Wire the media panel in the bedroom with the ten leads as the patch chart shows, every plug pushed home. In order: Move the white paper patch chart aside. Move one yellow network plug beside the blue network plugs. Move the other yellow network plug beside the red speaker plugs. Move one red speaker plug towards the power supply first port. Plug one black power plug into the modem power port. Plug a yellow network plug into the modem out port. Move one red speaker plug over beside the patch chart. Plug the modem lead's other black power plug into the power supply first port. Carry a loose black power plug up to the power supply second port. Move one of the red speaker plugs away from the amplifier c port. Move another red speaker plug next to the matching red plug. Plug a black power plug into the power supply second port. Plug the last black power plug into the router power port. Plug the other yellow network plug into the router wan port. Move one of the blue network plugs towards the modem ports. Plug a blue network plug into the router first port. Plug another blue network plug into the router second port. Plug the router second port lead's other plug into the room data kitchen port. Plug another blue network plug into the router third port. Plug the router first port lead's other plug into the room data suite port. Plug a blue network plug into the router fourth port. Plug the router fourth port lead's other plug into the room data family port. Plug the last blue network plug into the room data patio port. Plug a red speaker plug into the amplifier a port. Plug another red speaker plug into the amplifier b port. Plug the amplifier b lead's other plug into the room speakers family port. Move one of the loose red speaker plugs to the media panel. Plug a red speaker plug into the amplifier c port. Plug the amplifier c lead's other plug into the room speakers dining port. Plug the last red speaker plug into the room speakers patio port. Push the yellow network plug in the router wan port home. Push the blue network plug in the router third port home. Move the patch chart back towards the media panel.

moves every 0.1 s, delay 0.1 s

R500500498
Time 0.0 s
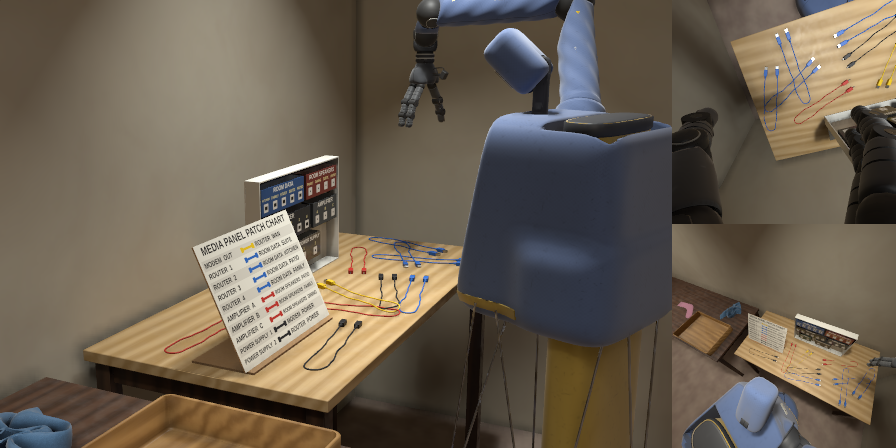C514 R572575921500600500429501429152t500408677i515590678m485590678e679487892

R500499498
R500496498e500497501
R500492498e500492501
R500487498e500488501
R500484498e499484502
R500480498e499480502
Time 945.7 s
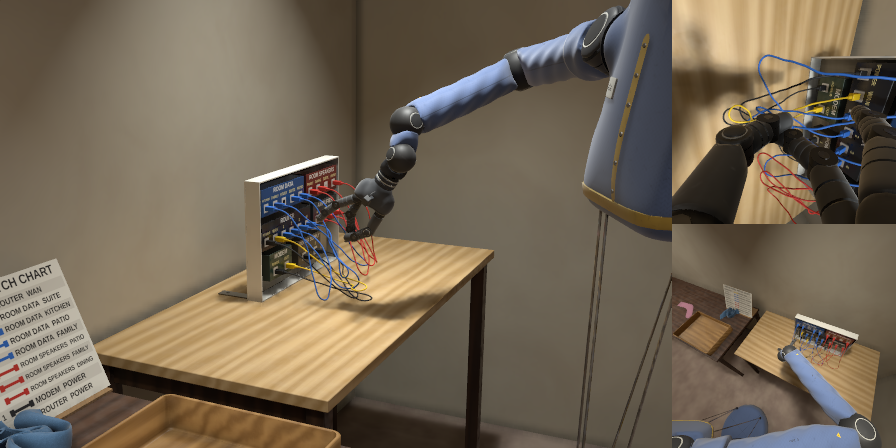C514 R511640798450583525425445537017t500500678i515590678m485489674e633533845

Rt500415502
hold
Rt500414503
Rm500596506
hold
Rm500603504
Rt500414502
Rm500602505
Rt500413502m500597506
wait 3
Rm500596506
Rm500595506
hold
Rm500603504
Rm500602504
Rm500597506
Rt500414502m500596507
Rm500595506
Rm500603504
Rm500602504
Rm500597507
Rm500596507
Rm500595506
Rm500603504
Rm500602504
Rm500597506
Rm500596507
Rt500414501m500595506
Rt500413503m500603504
Rt500414502
Rt500414503m500597507
Rm500596507
Rm500595506
Rt500414502m500603504
Rm500602504
Rm500597506
Rm500596507
Rm500603504
Rt500441509m500596507
Rt500506493
Rt500522480m500595507
Rt500523478
Rt500523476
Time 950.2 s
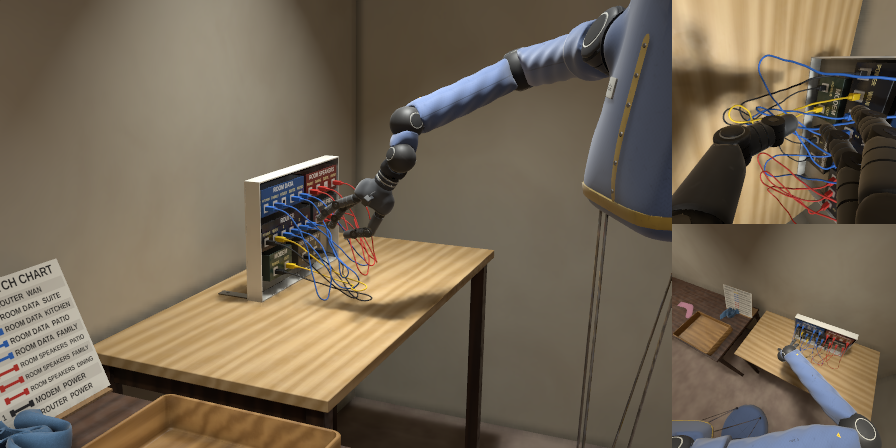C514 R511640798450583525425445537044t500517662i515590678m485577683e633533845

Rt500514476m500506497
Rt500509479
Rt500505485
hold
Rm500500501
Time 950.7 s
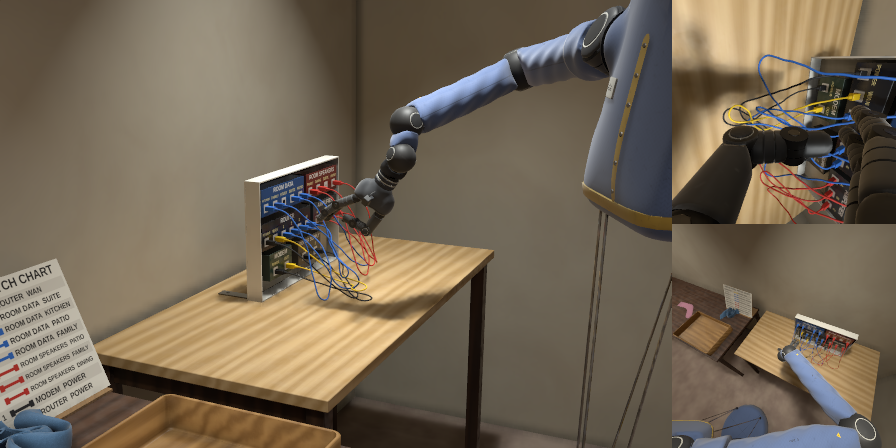C514 R511640798450583525425445537031t500533634i515590678m485583680e633533845

Rt500499495
Rt500500494
Rt500499494m500499500
Rt500496501
Rt500484521
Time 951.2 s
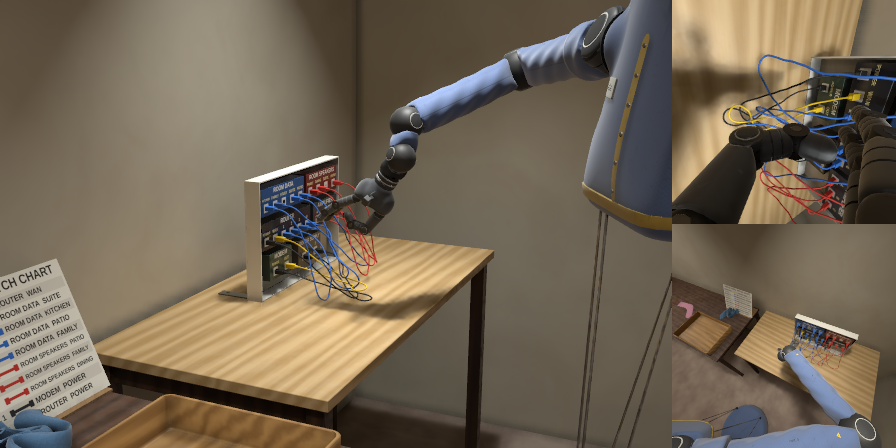C514 R511640798450583525425445537032t500531628i515590678m485582681e633533845

Rt500479531
Rt500479524
Rt500475520
Rt500473516
Rt500469516
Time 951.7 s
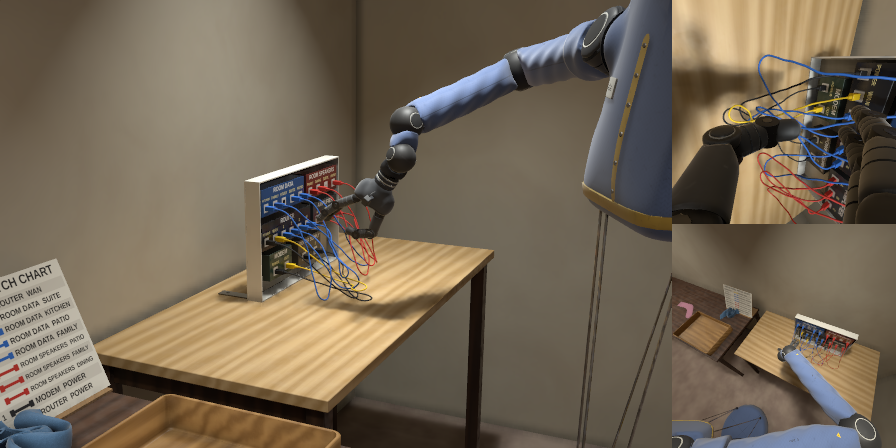C514 R511640798450583525425445537066t500497665i515590678m485583681e633533845

Rt500466512
Rt500465508
Rt500467503
Rt500474499
hold
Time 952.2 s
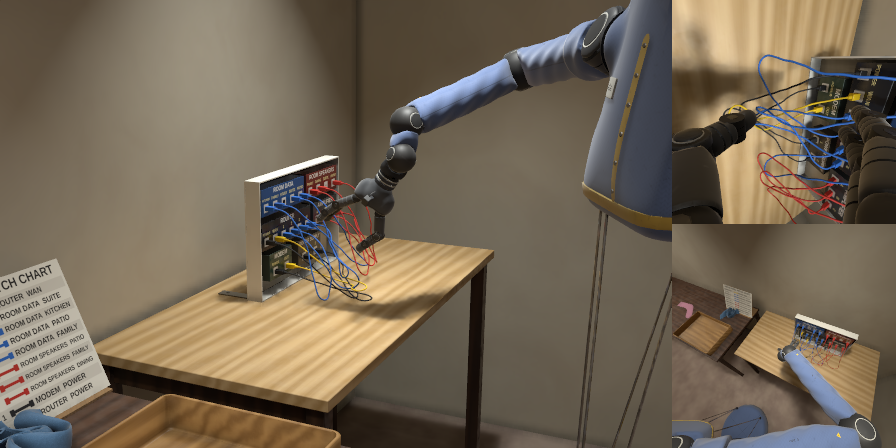C514 R511640798450583525425445537113t500451678i515590678m485583681e633533845

Rt500493499
Ri500498499m500503497
Ri500493501m500492501
Rt500501500i500471507m500471505
Rt500502500i500471507m500471505
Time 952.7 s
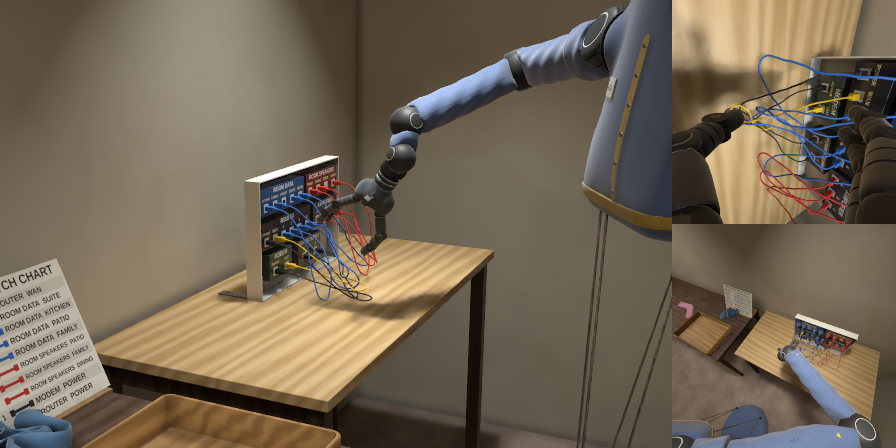C514 R511640798450583525425445537114t500440677i515581680m485574682e633533845

Ri500471505m500471503
Rt500502499i500471501m500471499
Ri500471499m500471497
Rt500498500i500472497m500472495
Ri500478496m500473493
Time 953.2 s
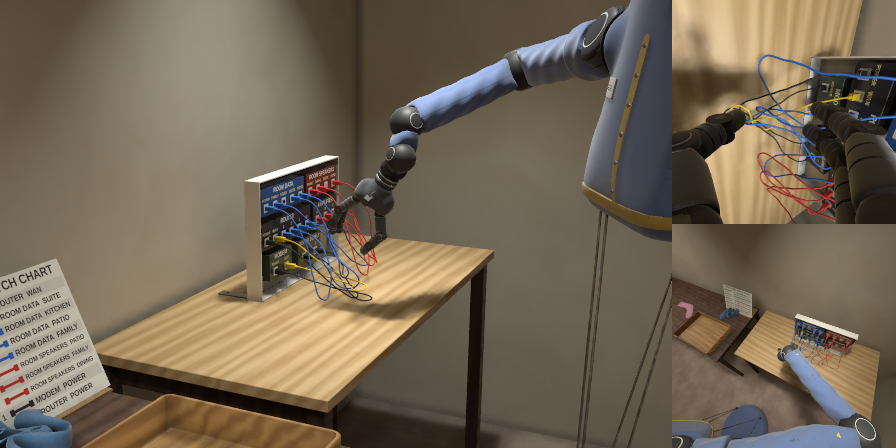C514 R511640798450583525425445537066t500442676i515533684m485527682e633533845

Ri500485495m500474491
Ri500490495m500475489
Rm500476487
Rm500478485
Rm500497494
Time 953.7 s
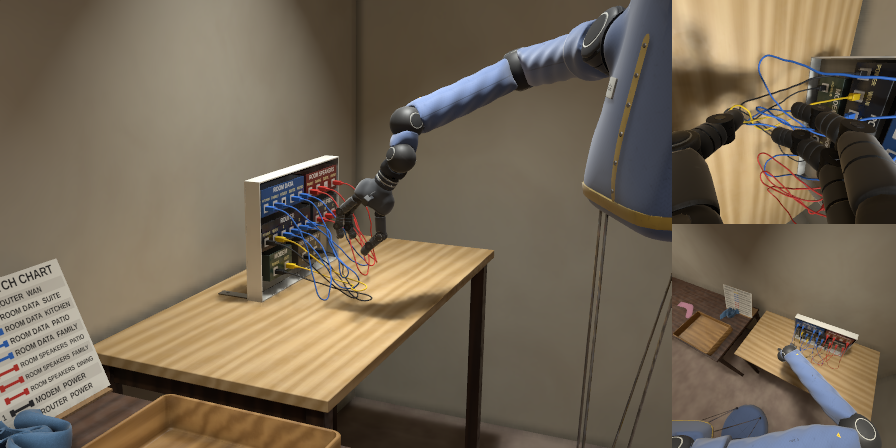C514 R511640798450583525425445537042t500440676i515517678m485492668e633533845

Rm500494492
Rm500491489
Rm500489487
Rm500492488
Rm500496490
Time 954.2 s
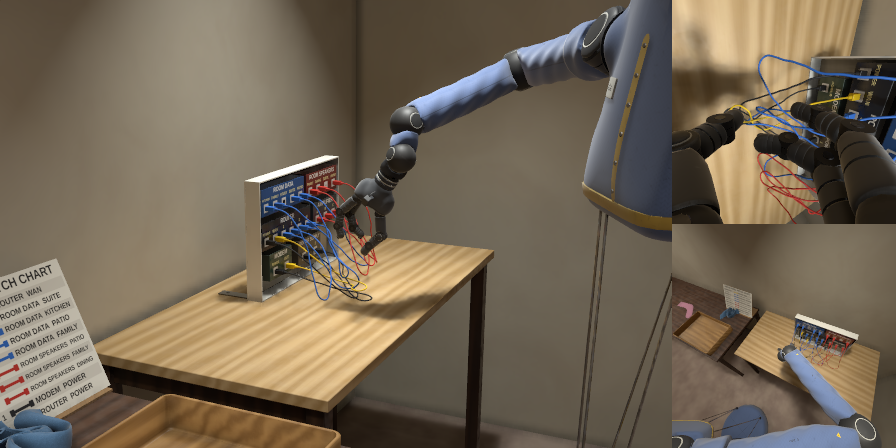C514 R511640798450583525425445537034t500440676i515517678m485477649e633533845

Rm500497491
Rm500498491
Rm500498491
Rt500503499m500499491
Rt500506499m500499491
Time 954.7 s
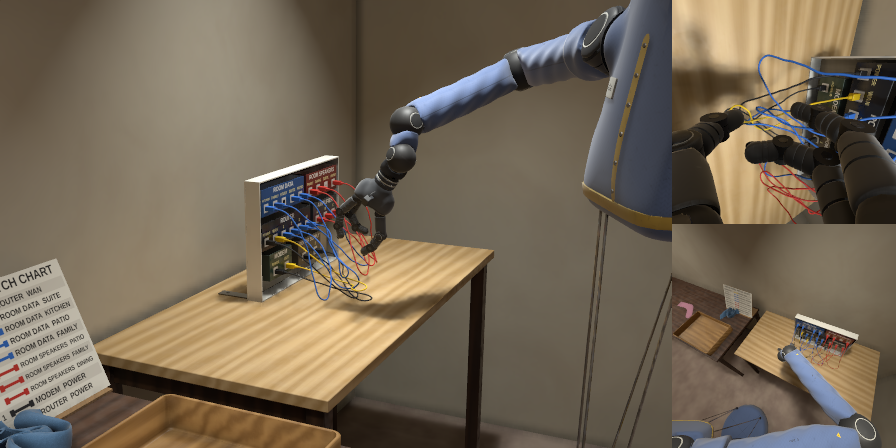C514 R511640798450583525425445537032t500440676i515517678m485474636e633533845

Rt500507498m500500491
Rt500506498m500500491
Rt500494499m500501491
Rt500515498m500501492
Rt500518498m500501495
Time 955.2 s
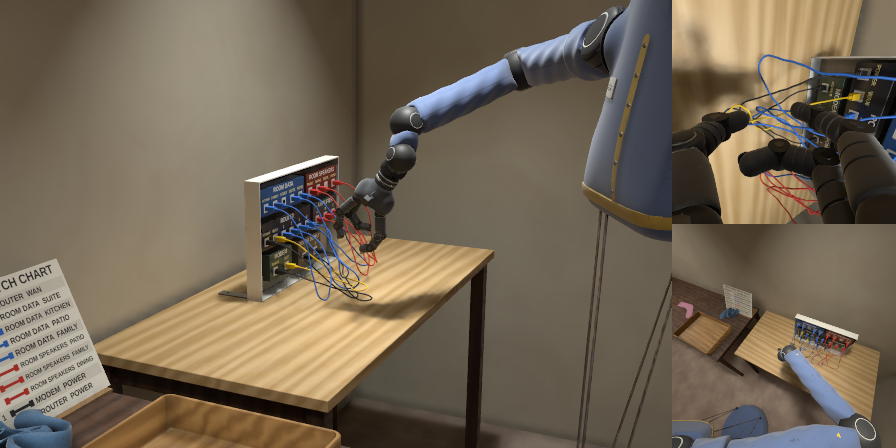C514 R511640798450583525425445537028t500445674i515517678m485474622e633533845

hold
Rt500511497
Rt500506497
hold
hold
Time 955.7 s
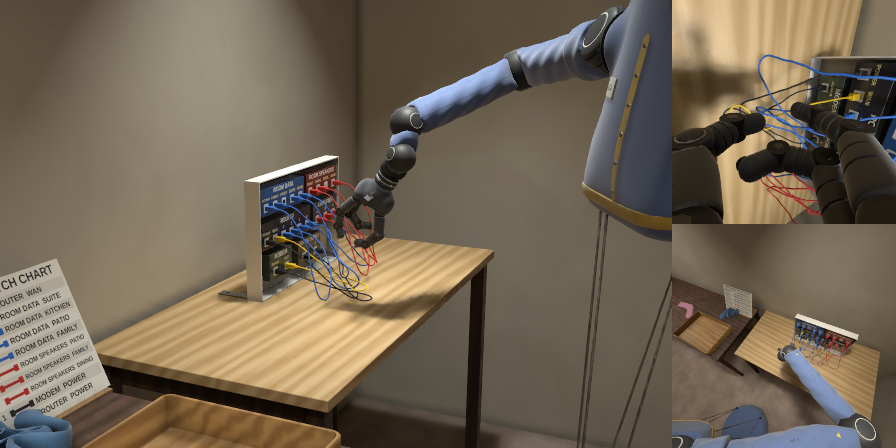C514 R511640798450583525425445537005t500468670i515517678m485475619e633533845

Rt500500501
hold
Rt500499501
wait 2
R498500500500501506500
R496499501499501512500
R495499502499501515500
R495498503499501516500
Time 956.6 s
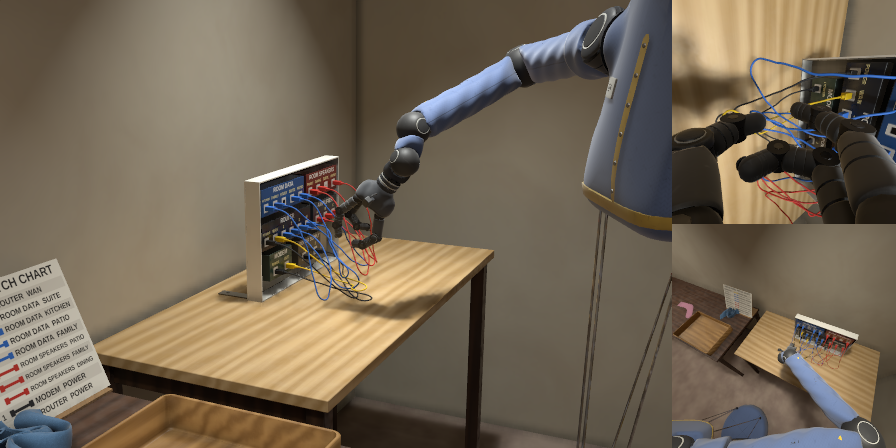C514 R508640798441576525434436539006t500468671i515517678m485475619e637529846

R494498502499501517500
R494498503499502518500
R493498502498501518500
R494498503499501518500
R493498504499501519500
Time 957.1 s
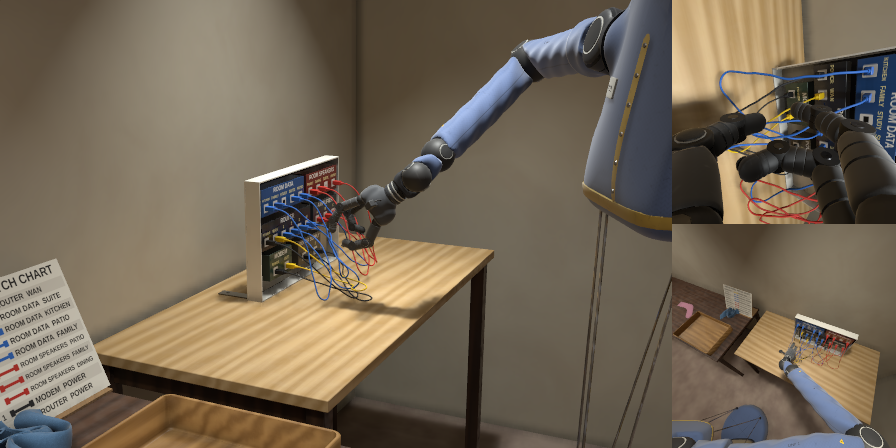C514 R504638800424560525453422542006t500467671i515517678m485475619e640528847

R493499504499502520500
R492499504499502522500
R490500504499503524500
R487500506499503526500e492557486
R481504509500503524500
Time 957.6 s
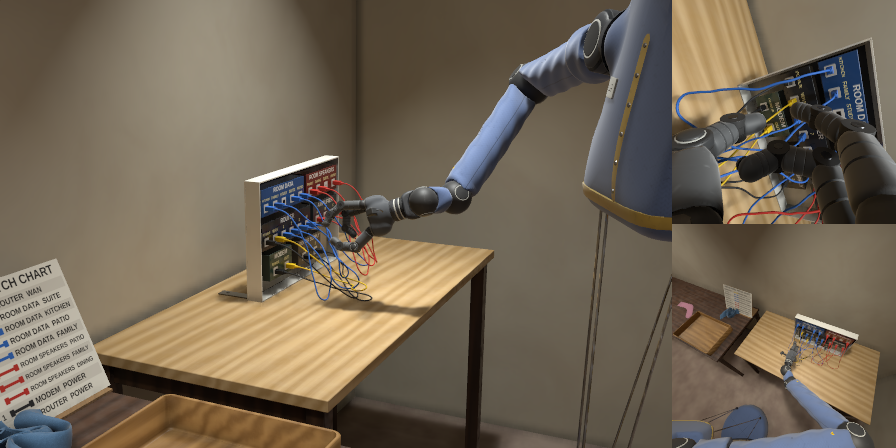C514 R498637802408530526484413546006t500467671i515517678m485475619e640543845

R475507511500503520500
R471512512500502513500
R471513512
R475511511
R481508509
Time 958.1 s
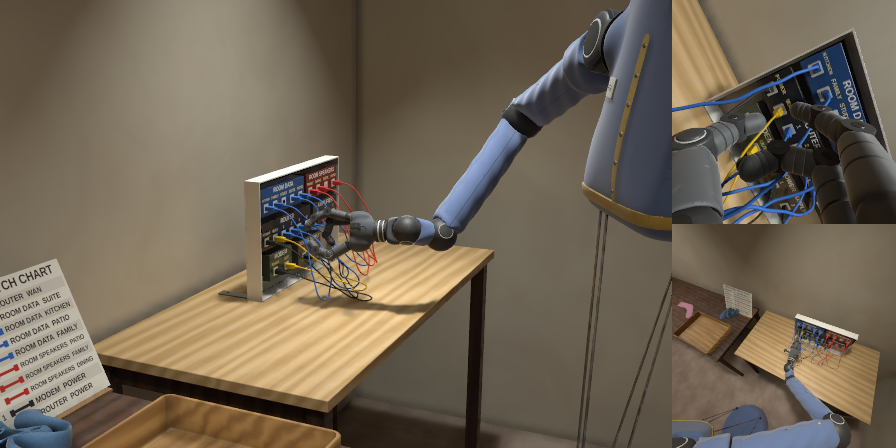C514 R484641808404508528506412547006t500467671i515517678m485475619e634566837

R488506506
R493504503
R497502501
hold
hold
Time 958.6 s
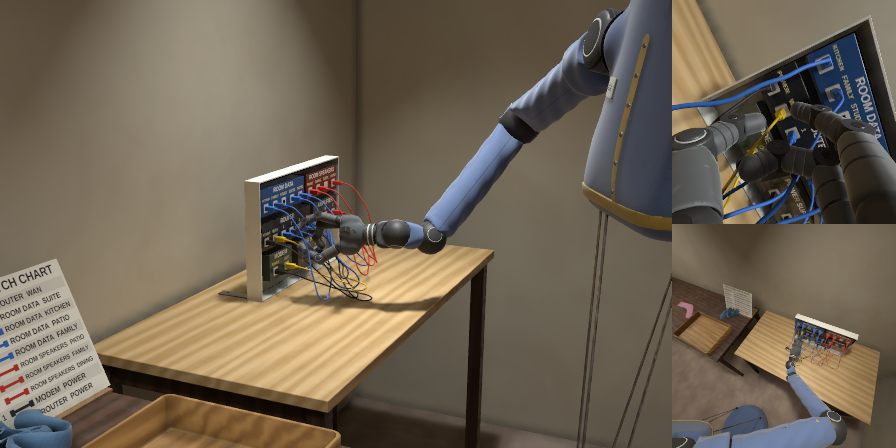C514 R478643811404508528506412547006t500467671i515517678m485475619e632570835

hold
R499500500
R496501501500500501500
R493502503
R491503504
R490503505e493501498
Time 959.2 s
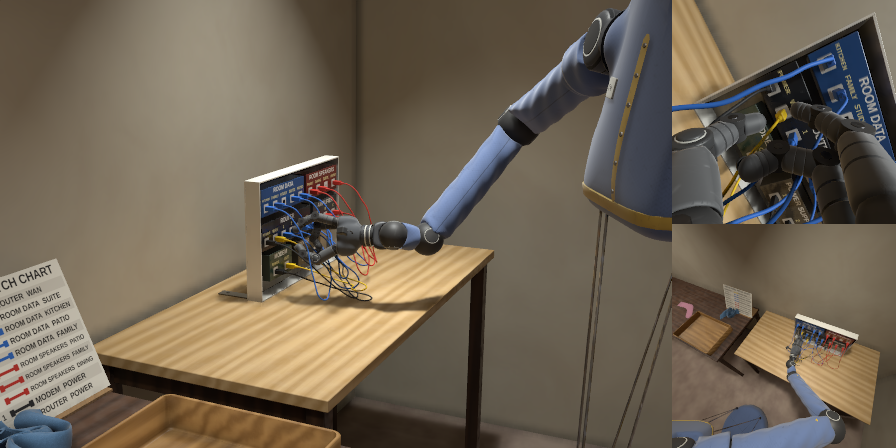C514 R476644812404507528507412547006t500467671i515517678m485475619e631571834

R491503504500499501500
R491502505
R491503505
R491502507
R493501507
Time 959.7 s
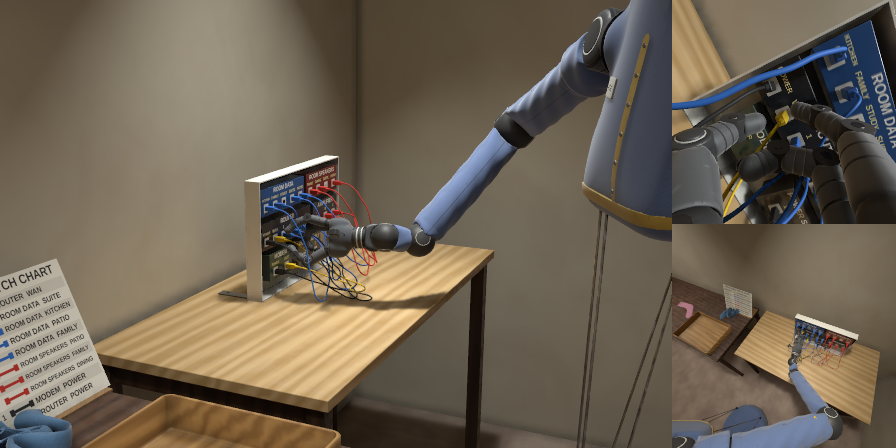C514 R470646816404506527507412547006t500467671i515517678m485475619e628573832

R494500508
R494500508
R495500507
R496499506
R498499504
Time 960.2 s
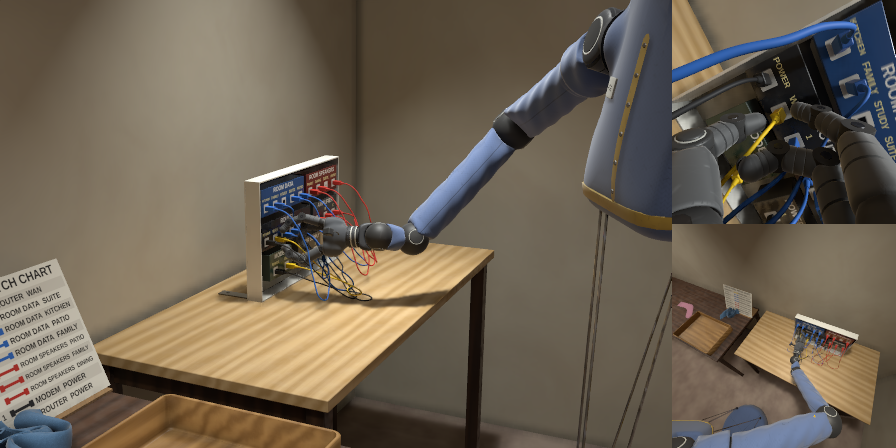C514 R467646820404506527507412547006t500467671i515517678m485475619e627573832

R499499502
hold
hold
hold
R501498501
R501497501
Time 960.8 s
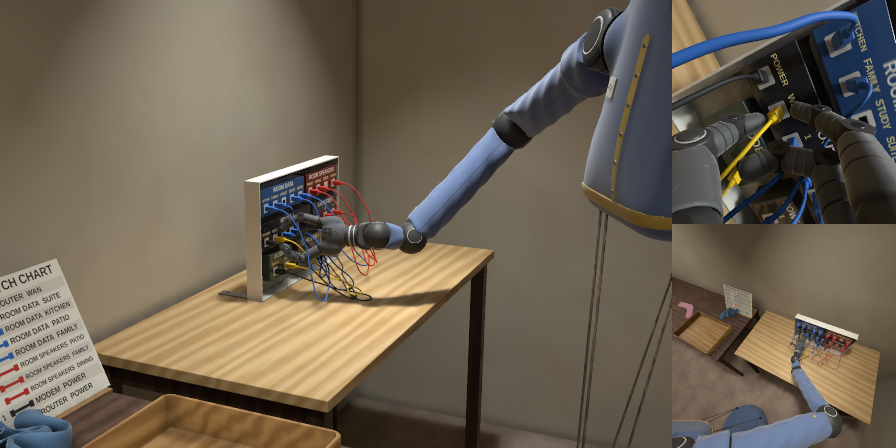C514 R466646821404507527507412547006t500467671i515517678m485475619e627573832

R501497501501499500500
hold
R501499499500500500500
hold
hold
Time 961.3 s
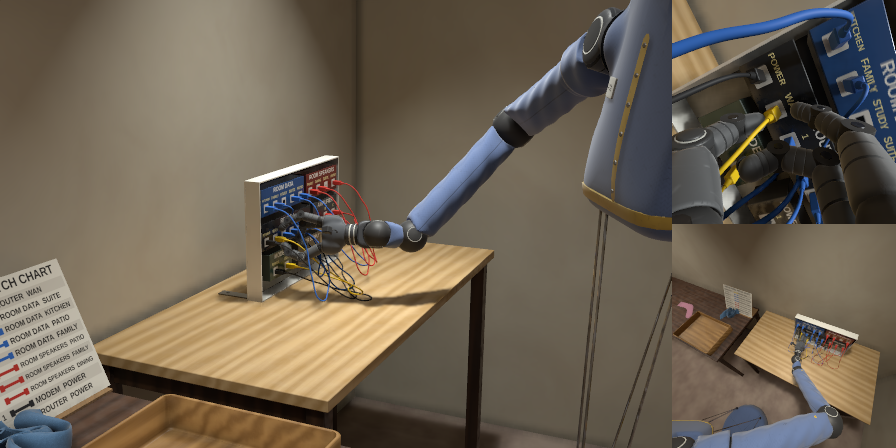C514 R466645821404507527507412546006t500467671i515517678m485475619e627572833

hold
Rt500502500i500479490
Rt500515495i500475488
Rt500520493i500478488
Rt500521492i500487489
Rt500519492i500482486
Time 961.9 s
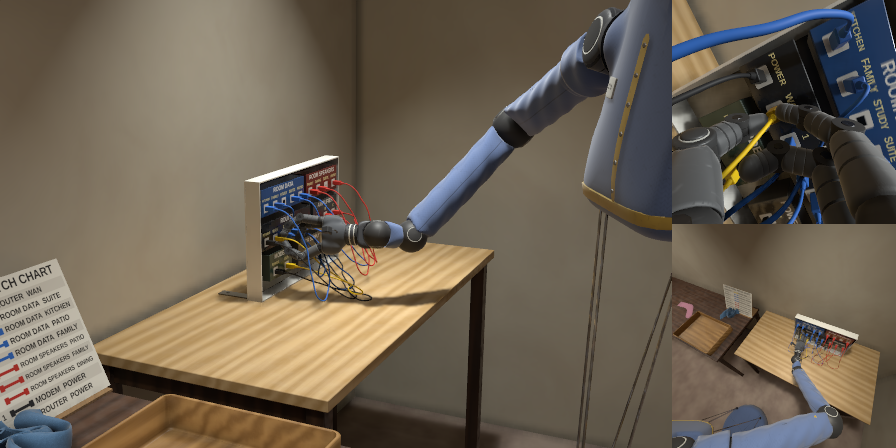C514 R466645821404507527507412546000t500473669i515500670m485475619e627572833

Ri500480486
R502498500t500516493i500480487
Rt500514493
Rt500513493
Rt500512494
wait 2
R501500498
R500502498
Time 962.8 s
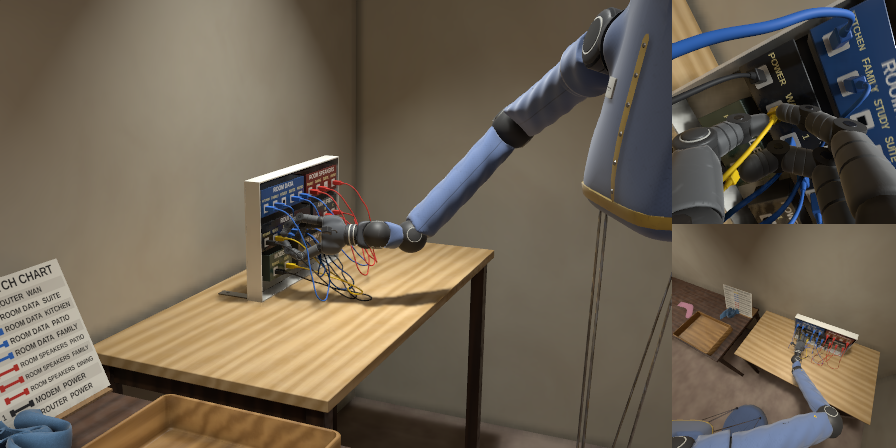C514 R466645821404507527507412546000t500475669i515500669m485475619e627572833

hold
hold
Rt500508500
Rt500516496
Rt500524492
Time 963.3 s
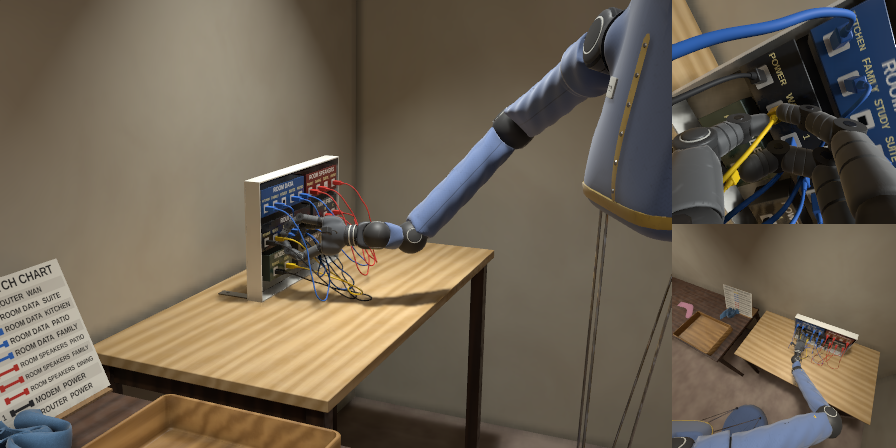C514 R466646821404506527507412546000t500474670i515500669m485475619e627573832

Rt500529488
Rt500529488
Rt500528487
hold
hold
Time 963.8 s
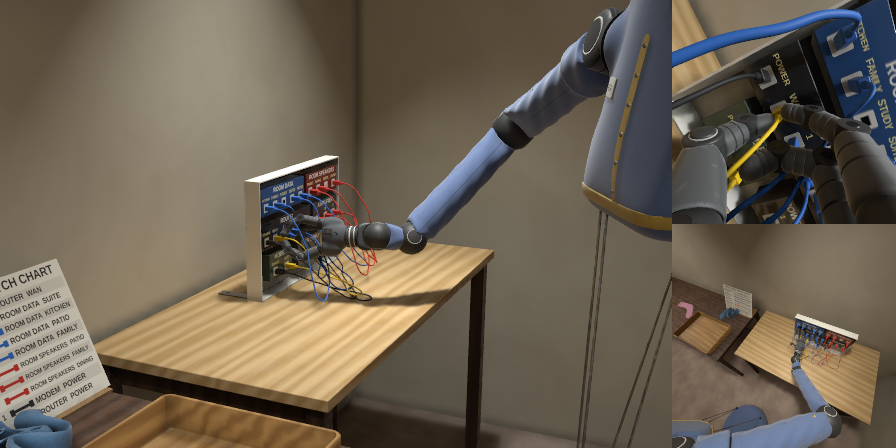C514 R466647821404507527507412547000t500481670i515506671m485475619e627573832

hold
R497498501
R496498501
R495498502
R493498503
R492498504
R492497504
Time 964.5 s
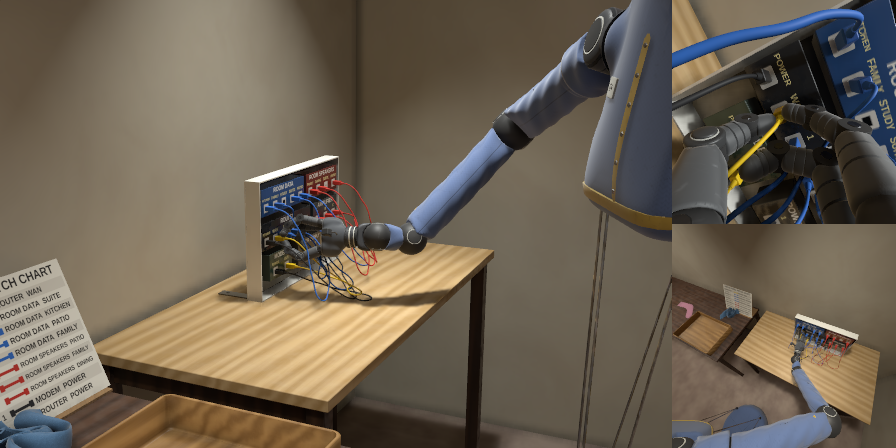C514 R466647821404507527507412547000t500482670i515507671m485475619e627574832

R491497505
R491497505
R491497505
hold
hold
R492497505501502501500
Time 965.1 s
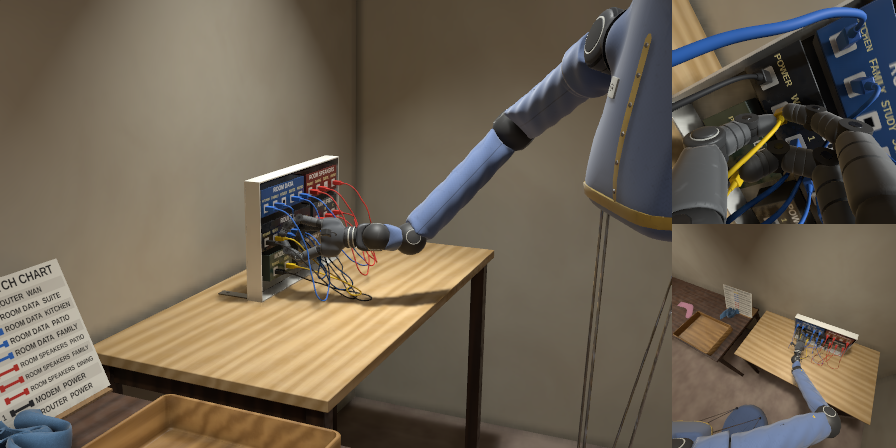C514 R465647821404507526507412547000t500483669i515507671m485475619e626574831

R492498504501503502500
R492498503502504503500
R493499502502504503500
R493499502501504503500
R493499503501504502500
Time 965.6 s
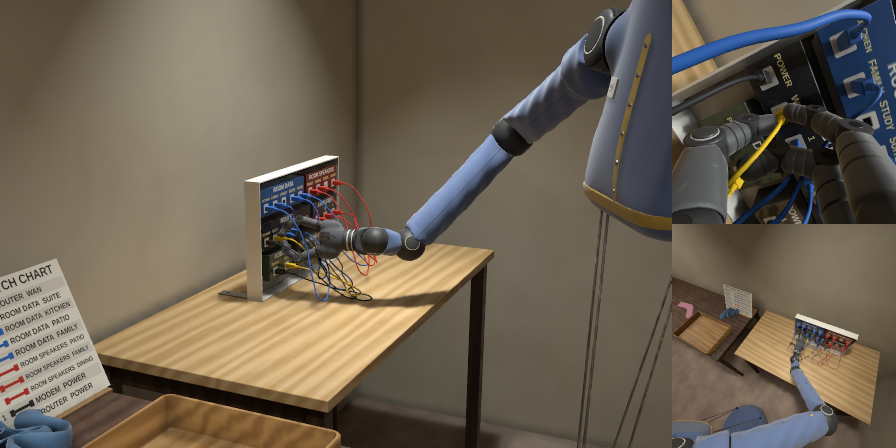C514 R465647820404503529511411545000t500484668i515508671m485475619e625578829

Re492504496
R494498503501501501500
hold
hold
hold
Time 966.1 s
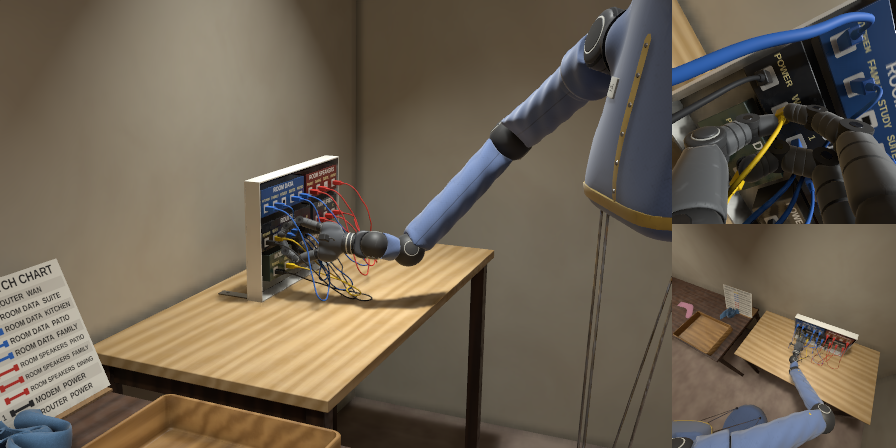C514 R465648820405500531514411544000t500484668i515508671m485475619e624580828

R496497502
R497497501
R499497501
R500497500
R500497500
hold
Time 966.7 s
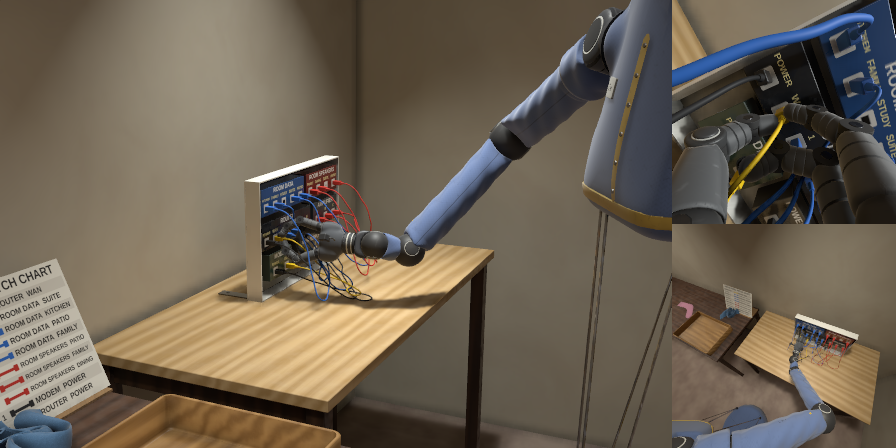C514 R465648820405500532514411544000t500484669i515508671m485475619e624580828

hold
Rt500477501i500513504
Rt500476504i500518508
Rt500479501i500519507
Rt500482500i500508505
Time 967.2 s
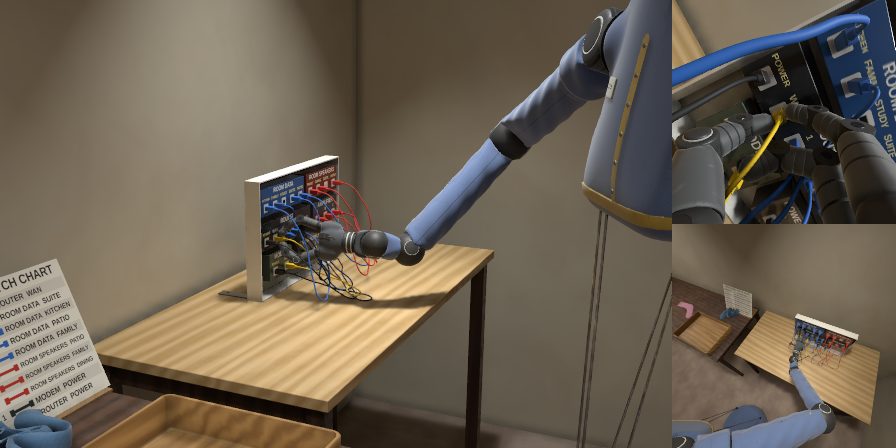C514 R465647820405500532515411543009t500466671i515519677m485475619e624580828

Rt500495500i500495501
Rt500501500i500491499
Ri500492499
Rt500504500
hold
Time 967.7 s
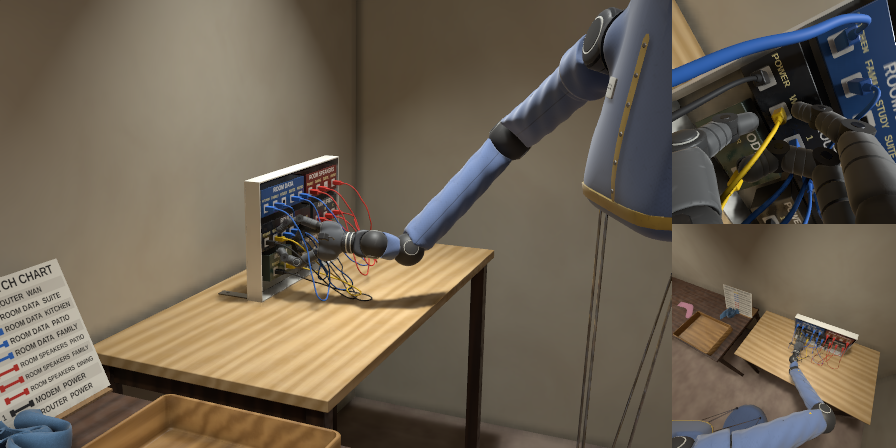C514 R465647820405500532515411543013t500460671i515517678m485475619e624580828

R501500499t500502500
Rt500501500
hold
R502499498
R506498494
R511497488
R518495483499499499500
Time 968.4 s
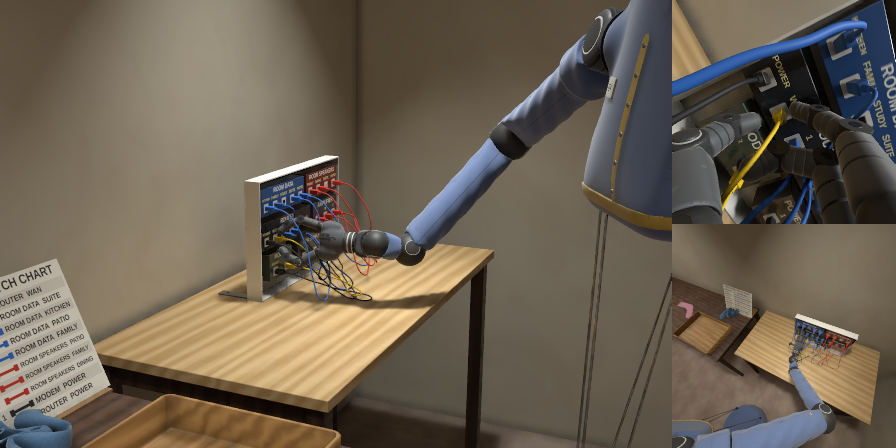C514 R466647819405500532515411543010t500462671i515515678m485475619e625580828

R523493481499498498500
R526491482499497497500
R527491483498496496500
R528490485498497497500e511474514
R528490486499498498500
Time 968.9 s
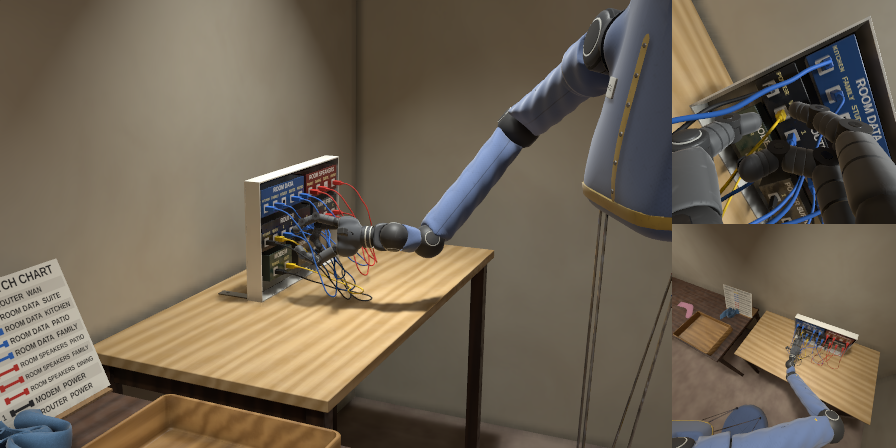C514 R480643810404507528507412547010t500462671i515515678m485475619e632570835

R528490486
R528489487
R528489487
R528489488
R524490489
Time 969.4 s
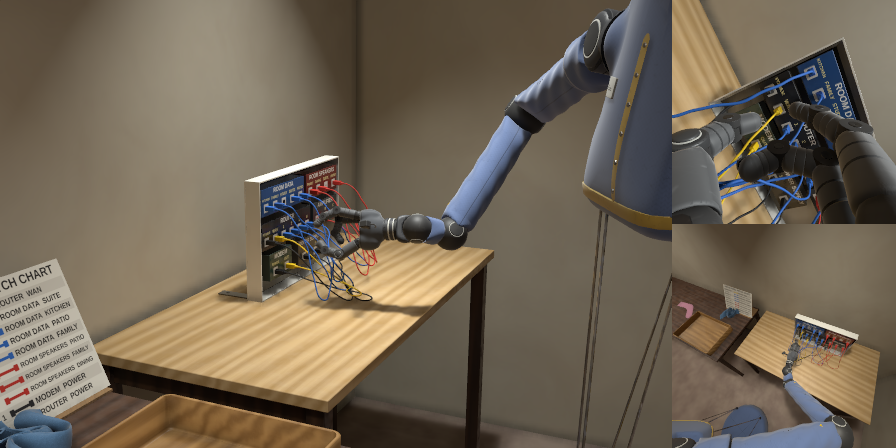C514 R493638804404508527506412547010t500462671i515515678m485475619e636564838

R519493491
R513495493
R509497495
R505498497
hold
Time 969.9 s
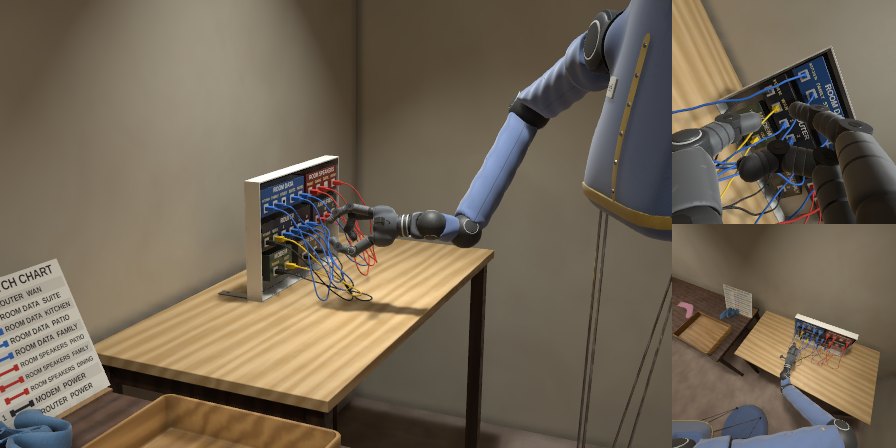C514 R501635800404508527506412547010t500462671i515515678m485475619e639561839

hold
hold
R505499507501500502500
R510498515502500503500
R515498524503501504500
R518498529504501504500
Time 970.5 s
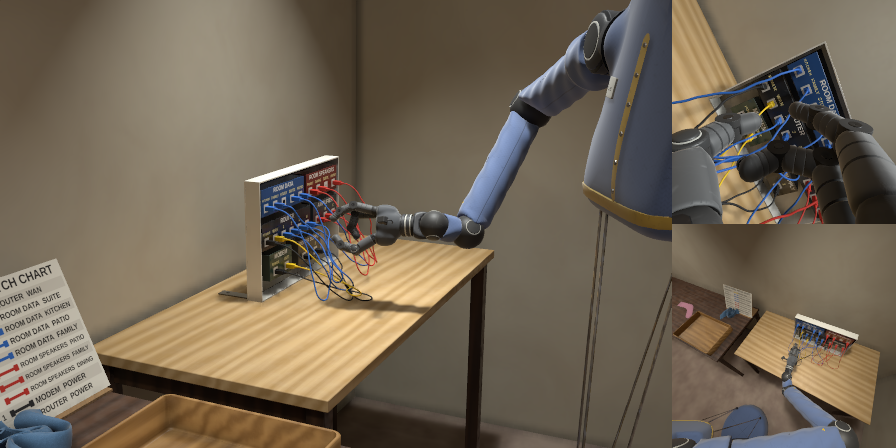C514 R504634806404504527509411545010t500462671i515515678m485475619e641559840

R519498533505501505500
R518497533505501505500e503489504
R517498533504502505500
R515497534504502505500
R508501534504501505500
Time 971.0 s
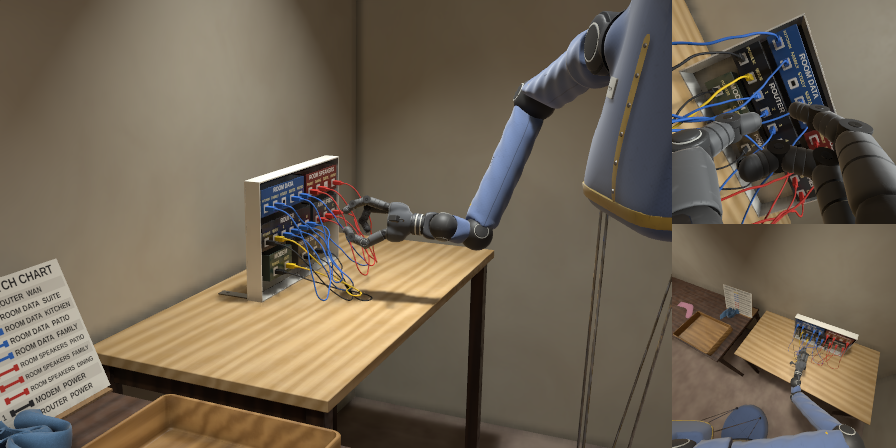C514 R513633824404494529517409538010t500462671i515515678m485475619e644554842

R499504534504501504500
R487508529503502503500
R477510524
R471512519
R471512516500500500500
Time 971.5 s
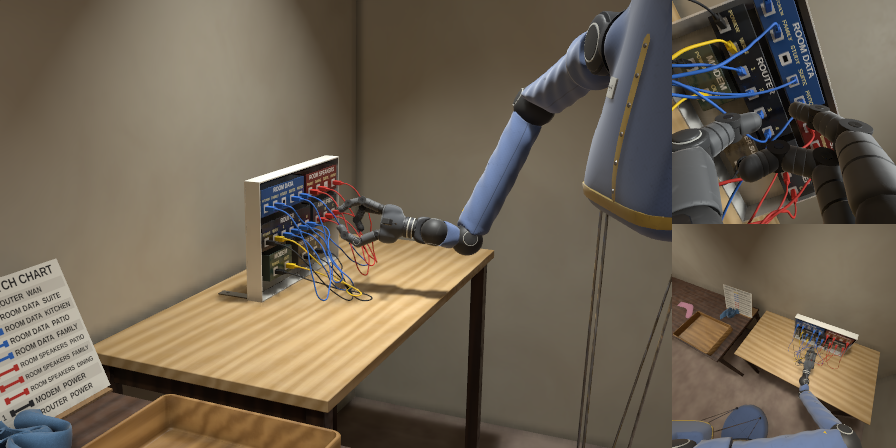C514 R506636839405488529522408534010t500462671i515515678m485475619e643558841

R475510512
R480508509
R486505506
R491504503
R496501501e495500499
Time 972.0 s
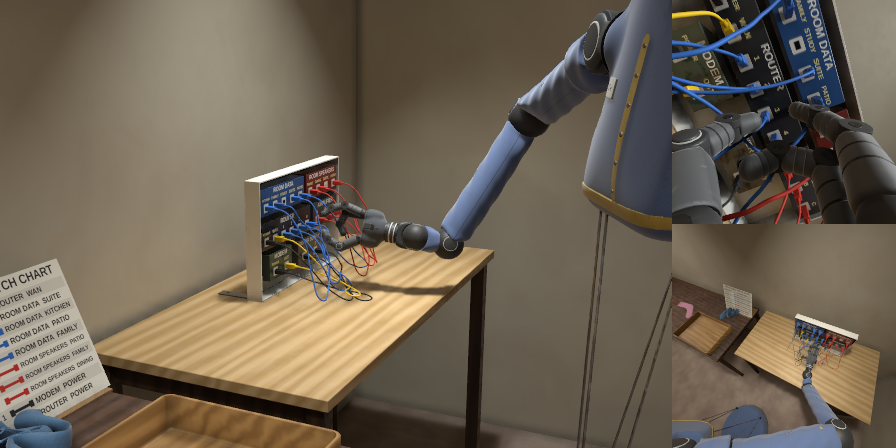C514 R495640845405488529522409534010t500462671i515515678m485475619e639566838

hold
hold
R501500499
hold
hold
